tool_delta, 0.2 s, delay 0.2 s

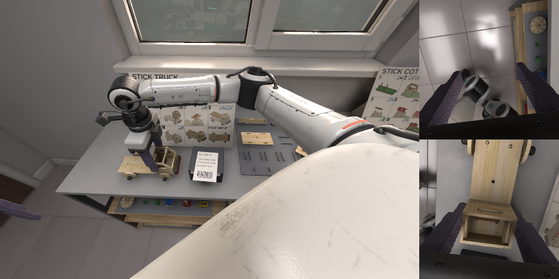R -188 427 281, -1 100 -1, 3 1 100, 71. L -404 351 29, 0 100 -1, 3 1 100, 86. Base. Head -33 49. Camera 499, 0 75 66, 100 0 0

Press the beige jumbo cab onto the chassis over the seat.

R498500501500499500512 L500500500 B500500500
